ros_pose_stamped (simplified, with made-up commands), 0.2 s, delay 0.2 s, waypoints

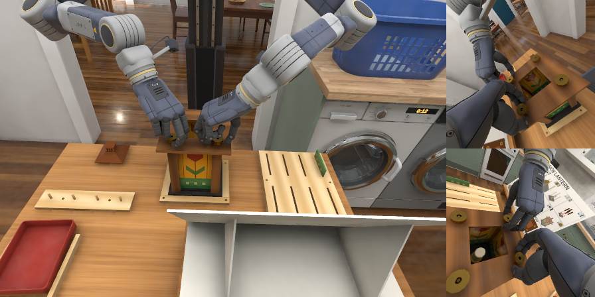R 502 -52 188, 0 0 -100, 69 72 0, 31, tips 15 24 124, 24 70 125, 6 70 125, -10 41 66, -21 39 60. L 503 58 187, 0 0 -100, 7 100 0, 31, tips 15 -24 124, 24 -70 125, 6 -70 125, -10 -40 66, -21 -39 59. Base. Camera 973 46 577, -74 4 -67, 0 100 6
right_pose: {position: {x: 0.5016, y: -0.0525, z: 0.1882}, orientation: {x: 0.371, y: 0.929, z: -0.001, w: 0.001}}
right_gripper: {position: 0.0310}
right_thumb: {thumb_x: 0.0153, thumb_y: 0.0237, thumb_z: 0.1239}
right_index: {index_x: 0.0239, index_y: 0.0697, index_z: 0.1251}
right_middle: {middle_x: 0.0061, middle_y: 0.0697, middle_z: 0.1248}
right_ring: {ring_x: -0.0097, ring_y: 0.0405, ring_z: 0.0659}
right_little: {little_x: -0.0214, little_y: 0.0390, little_z: 0.0596}
left_pose: {position: {x: 0.5031, y: 0.0585, z: 0.1872}, orientation: {x: 0.034, y: 0.999, z: 0.002, w: 0.000}}
left_gripper: {position: 0.0305}
left_thumb: {thumb_x: 0.0146, thumb_y: -0.0243, thumb_z: 0.1244}
left_index: {index_x: 0.0235, index_y: -0.0701, index_z: 0.1252}
left_middle: {middle_x: 0.0059, middle_y: -0.0695, middle_z: 0.1251}
left_ring: {ring_x: -0.0099, ring_y: -0.0404, ring_z: 0.0658}
left_little: {little_x: -0.0212, little_y: -0.0391, little_z: 0.0593}
base: {forward: 0.0000, left: 0.0000, turn_left: 0.000}

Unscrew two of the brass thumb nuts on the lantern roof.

right_pose: {position: {x: 0.5021, y: -0.0520, z: 0.1872}, orientation: {x: 0.704, y: 0.710, z: -0.001, w: -0.002}}
right_gripper: {position: 0.0228}
right_thumb: {thumb_x: 0.0153, thumb_y: 0.0277, thumb_z: 0.1239}
right_index: {index_x: 0.0239, index_y: 0.0657, index_z: 0.1251}
right_middle: {middle_x: 0.0061, middle_y: 0.0657, middle_z: 0.1248}
right_ring: {ring_x: -0.0098, ring_y: 0.0406, ring_z: 0.0659}
right_little: {little_x: -0.0214, little_y: 0.0390, little_z: 0.0597}
left_pose: {position: {x: 0.5035, y: 0.0581, z: 0.1877}, orientation: {x: 0.420, y: 0.907, z: 0.001, w: 0.000}}
left_gripper: {position: 0.0207}
left_thumb: {thumb_x: 0.0146, thumb_y: -0.0293, thumb_z: 0.1244}
left_index: {index_x: 0.0235, index_y: -0.0661, index_z: 0.1252}
left_middle: {middle_x: 0.0060, middle_y: -0.0645, middle_z: 0.1251}
left_ring: {ring_x: -0.0100, ring_y: -0.0403, ring_z: 0.0646}
left_little: {little_x: -0.0214, little_y: -0.0396, little_z: 0.0591}
base: {forward: 0.0006, left: 0.0008, turn_left: 0.000}
